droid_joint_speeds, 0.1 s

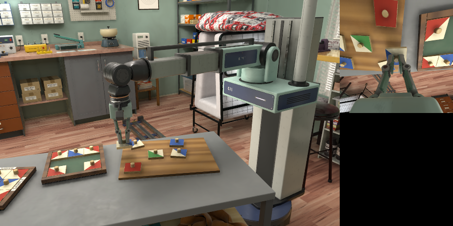R joints -10 91 143 143 0 -91 -63, 785 125 76, -1 0 -100, 95 -30 -1, 12. Torso joints 582. Base. Camera 1031 948 475, -44 -83 -34, -88 47 -3

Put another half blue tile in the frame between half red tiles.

[0.03, -0.01, 0.116, 0.116, 0.02, 0.03, -0.19, 1.00, 0.000, 0.000, 0.000, 0.00]
